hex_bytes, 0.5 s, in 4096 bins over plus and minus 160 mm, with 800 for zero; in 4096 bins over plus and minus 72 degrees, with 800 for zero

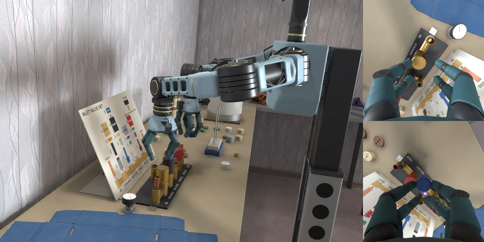R 49 369 1255, 0 100 2, 58 1 -82, 26, tips 19 -21 131, 19 21 131, -19 17 130, -19 -15 130. L -42 397 1075, 0 100 0, -96 0 -29, 42, tips 19 29 131, 19 -29 131, -19 -29 131, -19 29 131. Base. Camera 1348, 2 25 97, 100 -7 0

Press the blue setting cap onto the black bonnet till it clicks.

7F380E85F8087FA7FBE8B8008028038007F47F68007F27F880080E7F87FC7FE7FF8008008009EA800800800800800800800800800800800800800800800
